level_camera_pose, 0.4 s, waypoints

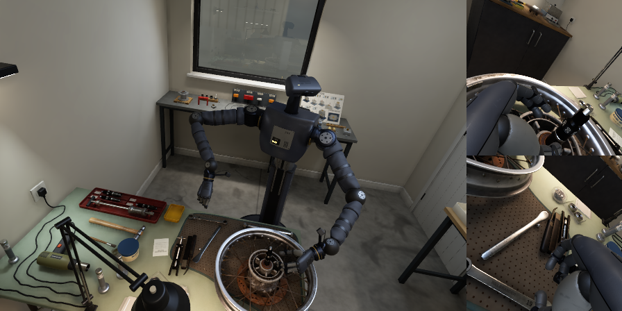R -36 1031 1070, 0 100 0, -16 0 -99, 18, tips 17 24 106, 17 70 108, 7 44 74, -10 40 66, -21 40 59. L 309 955 696, -86 40 33, 36 0 93, 44, tips 15 -17 124, 23 -76 126, 6 -77 125, -10 -40 66, -21 -39 60. Base. Camera 1157, 6 54 84, 99 -11 0
R491758517500600500484500401018t500500500i500500500m500500500r500500500l500500500 L577739424414540533536500593044t500500500i500500500m500500500r500500500l500500500 B500500500

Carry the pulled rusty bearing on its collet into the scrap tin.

Ri500500499l500500499 L572741426414540533536500593028t501492499i500504500m500505499
